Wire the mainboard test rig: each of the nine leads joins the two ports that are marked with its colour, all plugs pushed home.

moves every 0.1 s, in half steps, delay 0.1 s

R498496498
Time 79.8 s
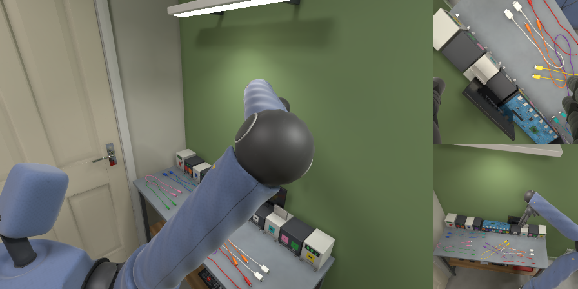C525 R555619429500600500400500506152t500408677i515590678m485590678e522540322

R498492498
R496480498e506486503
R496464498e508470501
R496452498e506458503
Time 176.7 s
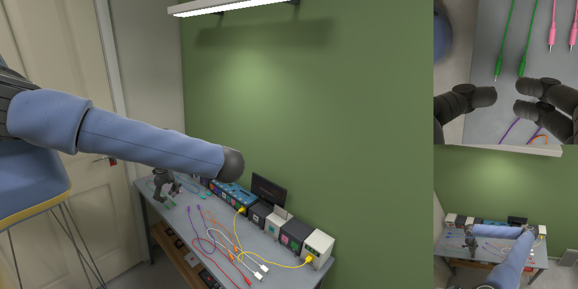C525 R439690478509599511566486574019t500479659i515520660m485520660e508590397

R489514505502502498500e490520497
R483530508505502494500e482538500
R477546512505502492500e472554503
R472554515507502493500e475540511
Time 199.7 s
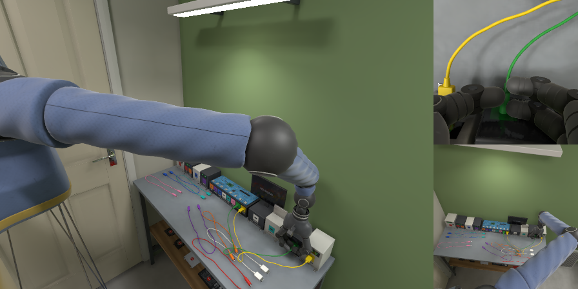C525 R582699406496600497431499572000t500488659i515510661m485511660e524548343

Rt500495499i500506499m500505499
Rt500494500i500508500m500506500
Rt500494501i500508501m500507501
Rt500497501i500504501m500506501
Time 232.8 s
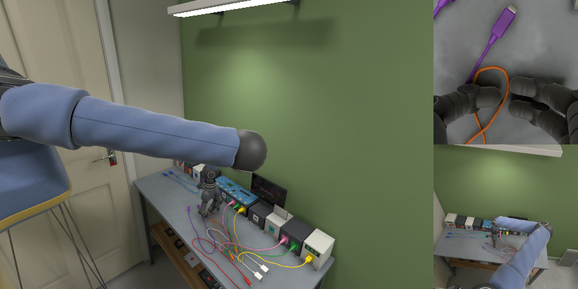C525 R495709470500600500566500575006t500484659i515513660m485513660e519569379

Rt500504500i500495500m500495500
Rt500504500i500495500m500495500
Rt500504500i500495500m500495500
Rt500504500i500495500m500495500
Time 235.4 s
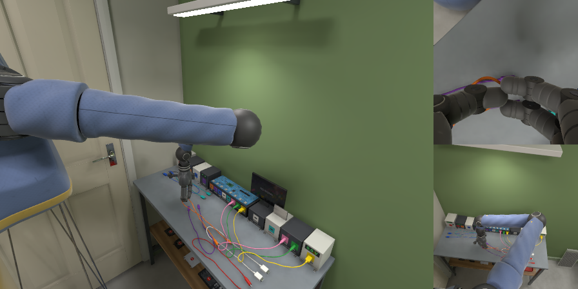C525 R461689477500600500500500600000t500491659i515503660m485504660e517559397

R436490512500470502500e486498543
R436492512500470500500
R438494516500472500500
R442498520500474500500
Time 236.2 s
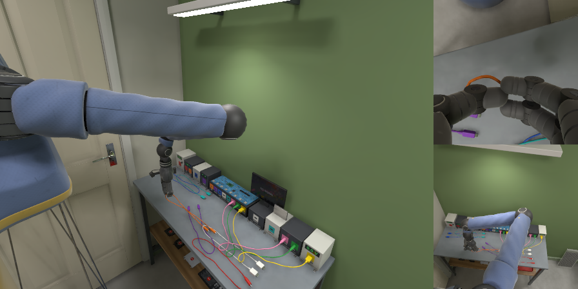C525 R436689486499600500461499592000t500491659i515503660m485504660e509562418

R457512544500488500500
R455512542500488500500
R457512542500488498500
R457510544502488498500
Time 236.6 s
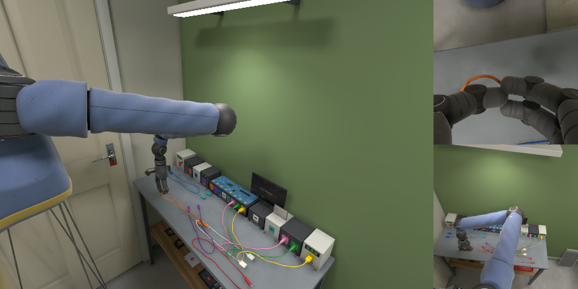C525 R427692495499600500452500588000t500491659i515503660m485504660e502564430

R455510544502486500500e465508547
R457512544500488500500e465506547
R457512544500488500500
R455512544500488500500
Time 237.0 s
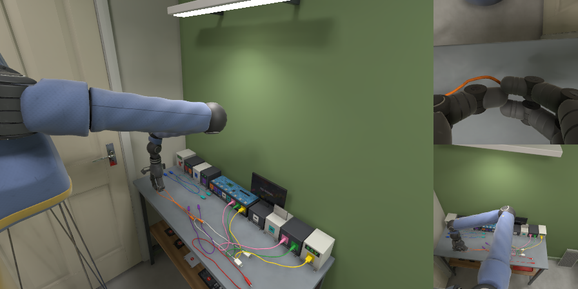C525 R418695505500600500444500583000t500491659i515503660m485504660e493566441

R455512542502488500500
R457512542502486500500
R457512542502486498500e457510542
R457512544500488498500e455506544
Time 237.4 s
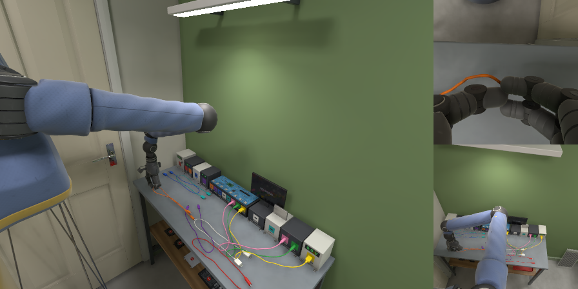C525 R409698514499600500436500577000t500491659i515503660m485504660e485569451

R455512544500488500500e453510541
R455512544502488500500e456508538
R457512544502488500500
R459512542500488500500
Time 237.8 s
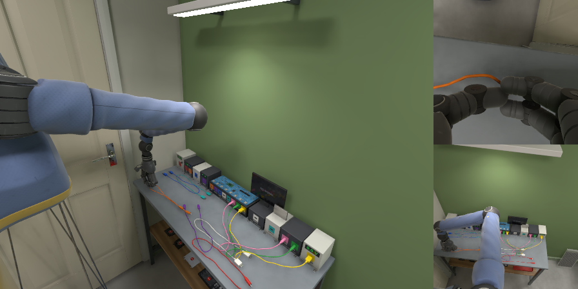C525 R400701524500600500429500570000t500491659i515503660m485504660e474571460

R462510538500488500500
R467508531502490500500t500507496i500495497m500495497
R480504516t500500498i500503499m500502499
Rt500487500i500517500m500517500
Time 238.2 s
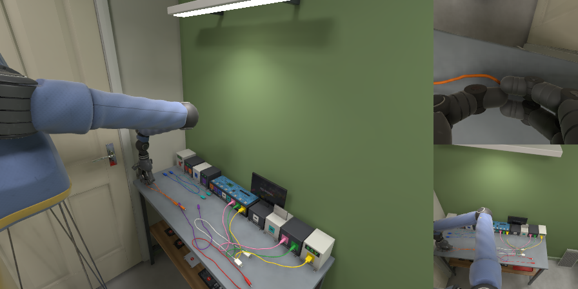C525 R392704533499600500423500564000t500491659i515503660m485504660e465572467

R498498500t500477501i500525500m500521500
Rt500478502i500524500m500522500
Ri500515500m500515500
hold
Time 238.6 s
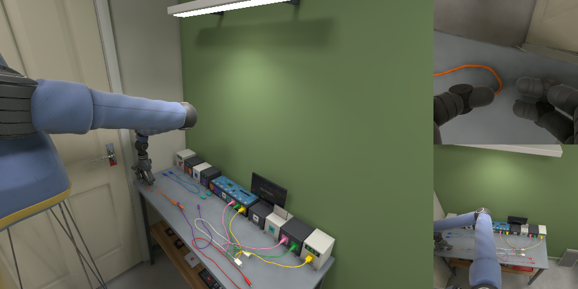C525 R391704533499600500423499564029t500472660i515524660m485523660e464573468

hold
R500498498t500500499
R507494491m500501500
R514488481
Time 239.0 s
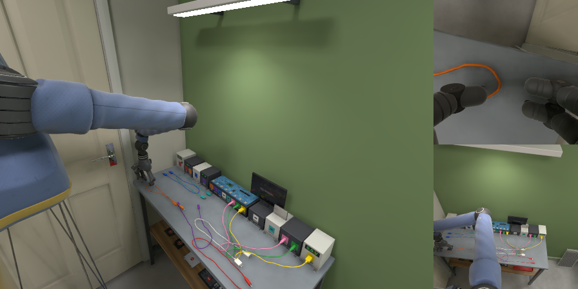C525 R391704533499600500423499564042t500467660i515531660m485531660e465573467

R516478480
R512470483
R507464491e512474499
R500462498
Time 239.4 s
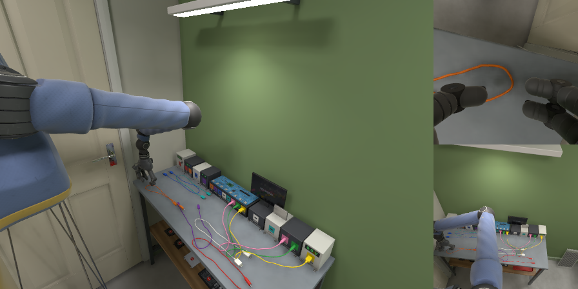C525 R395700529499600501423499564042t500467659i515531660m485531660e470570464

R496474502
R496490502
hold
R498498500
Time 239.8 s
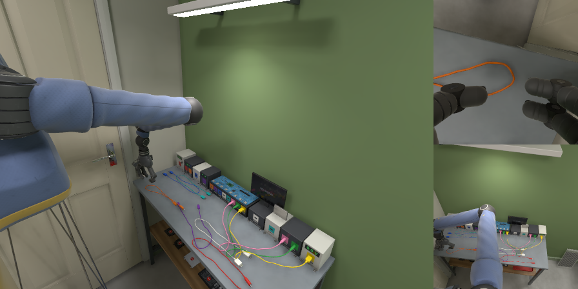C525 R395695529499600500423499564042t500467659i515531660m485531660e471566465

hold
hold
R516496486t500506500i500495500m500492500
R537494470500502498500m500490500
R561494454500506498500i500495500m500495500
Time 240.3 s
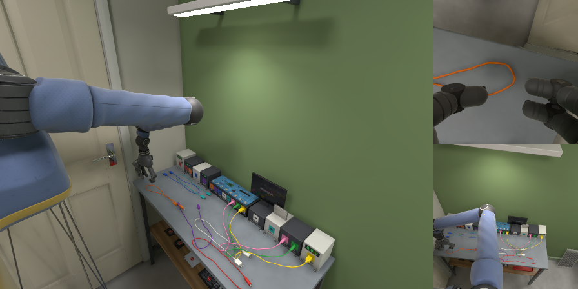C525 R396695528499600500423499564040t500468659i515530660m485530660e472566464

R574494441500508500500t500503500i500495500m500496500e566488441
R585492432500508500500i500495500
R588490431498506500500t500502500
R588492431498508500500t500503500
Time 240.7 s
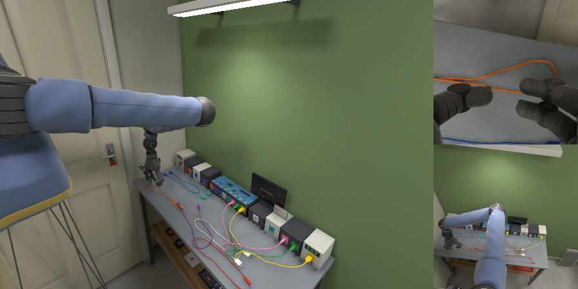C525 R412694516500600501426499567027t500474659i515524660m485523660e486563451

R590492431498508500500t500501499m500498500e567484416
R590490431498508500500t500502500m500499500e563480414
R589490433498508500500t500501499i500498500m500498499e560484410
R589492433500508500500t500501500i500499500m500501500e554484409
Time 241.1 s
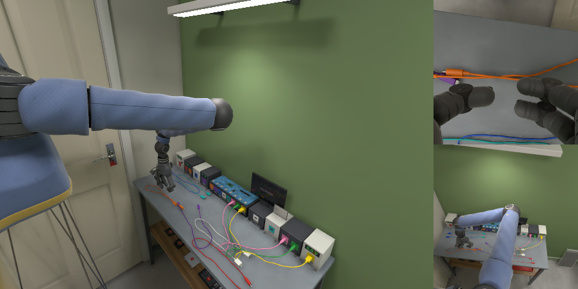C525 R432693501500600500430500571023t500476658i515522660m485521660e501560432

R588492431500508500500e552480405
R588490431500508498500i500501500m500501500
R590490431498508498500
R590490431498508500500
